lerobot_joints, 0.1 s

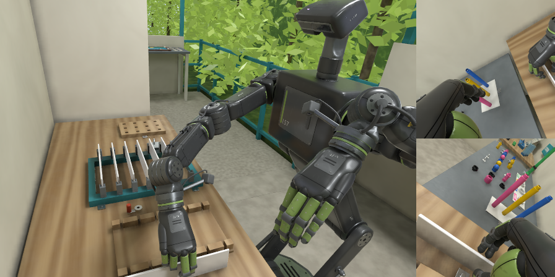R joints 76 -17 -83 31 102 -58 -51, 525 202 893, 0 1 -100, 1 100 1, 23, tips 15 28 124, 23 66 126, 6 66 126, -10 40 66, -21 39 60. L joints 106 89 -78 139 78 -92 62, 349 339 1106, 0 0 -100, -97 -25 0, 96, tips 15 12 123, 21 -106 124, 4 -106 125, -13 -107 122, -28 -104 102. Torso joints 435. Base. Camera 666 615 1434, -36 -83 -43, -93 37 7
{"right_j1.pos": 75.9, "right_j2.pos": -16.9, "right_j3.pos": -83.1, "right_j4.pos": 30.9, "right_j5.pos": 102.3, "right_j6.pos": -57.8, "right_j7.pos": -51.5, "right_grip.pos": 24, "right_thumb_x.pos": 14.9, "right_thumb_y.pos": 28.0, "right_thumb_z.pos": 124.5, "right_index_x.pos": 23.4, "right_index_y.pos": 66.5, "right_index_z.pos": 125.9, "right_middle_x.pos": 6.2, "right_middle_y.pos": 66.0, "right_middle_z.pos": 125.5, "right_ring_x.pos": -9.9, "right_ring_y.pos": 39.9, "right_ring_z.pos": 66.1, "right_little_x.pos": -21.4, "right_little_y.pos": 39.0, "right_little_z.pos": 59.6, "left_j1.pos": 105.8, "left_j2.pos": 89.1, "left_j3.pos": -77.7, "left_j4.pos": 138.6, "left_j5.pos": 78.2, "left_j6.pos": -91.6, "left_j7.pos": 61.6, "left_grip.pos": 100, "left_thumb_x.pos": 15.0, "left_thumb_y.pos": 12.0, "left_thumb_z.pos": 123.1, "left_index_x.pos": 21.1, "left_index_y.pos": -105.6, "left_index_z.pos": 124.2, "left_middle_x.pos": 4.0, "left_middle_y.pos": -106.2, "left_middle_z.pos": 125.3, "left_ring_x.pos": -12.6, "left_ring_y.pos": -106.9, "left_ring_z.pos": 121.5, "left_little_x.pos": -28.1, "left_little_y.pos": -104.4, "left_little_z.pos": 102.2, "t1.pos": 435.5, "forward.pos": 0.0, "left.pos": 0.0, "turn_left.pos": 0.0}

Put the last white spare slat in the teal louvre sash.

{"right_j1.pos": 75.9, "right_j2.pos": -16.8, "right_j3.pos": -83.1, "right_j4.pos": 31.0, "right_j5.pos": 102.3, "right_j6.pos": -57.8, "right_j7.pos": -51.4, "right_grip.pos": 18, "right_thumb_x.pos": 14.9, "right_thumb_y.pos": 33.0, "right_thumb_z.pos": 124.4, "right_index_x.pos": 23.4, "right_index_y.pos": 59.5, "right_index_z.pos": 125.9, "right_middle_x.pos": 6.2, "right_middle_y.pos": 61.0, "right_middle_z.pos": 125.5, "right_ring_x.pos": -9.9, "right_ring_y.pos": 39.7, "right_ring_z.pos": 65.7, "right_little_x.pos": -21.2, "right_little_y.pos": 39.1, "right_little_z.pos": 59.7, "left_j1.pos": 105.8, "left_j2.pos": 89.0, "left_j3.pos": -77.7, "left_j4.pos": 138.6, "left_j5.pos": 78.2, "left_j6.pos": -91.6, "left_j7.pos": 61.6, "left_grip.pos": 100, "left_thumb_x.pos": 15.0, "left_thumb_y.pos": 11.9, "left_thumb_z.pos": 123.1, "left_index_x.pos": 21.1, "left_index_y.pos": -105.6, "left_index_z.pos": 124.2, "left_middle_x.pos": 4.0, "left_middle_y.pos": -106.2, "left_middle_z.pos": 125.3, "left_ring_x.pos": -12.6, "left_ring_y.pos": -106.9, "left_ring_z.pos": 121.5, "left_little_x.pos": -28.1, "left_little_y.pos": -104.4, "left_little_z.pos": 102.2, "t1.pos": 435.5, "forward.pos": 0.0, "left.pos": 0.0, "turn_left.pos": 0.0}
